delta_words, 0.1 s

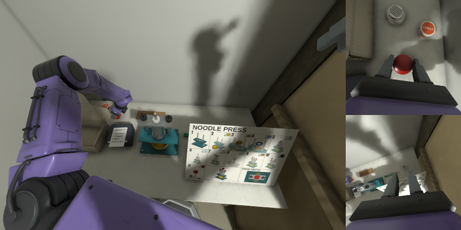R 336 118 283, 12 87 49, 97 0 -23, 28. L -369 656 521, -53 84 13, 24 0 97, 50. Base. Camera 692, 0 79 62, 100 0 0

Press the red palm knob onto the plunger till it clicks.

R right 0 L right 8 up 33 away 1 cw 1 close 10 B500500500
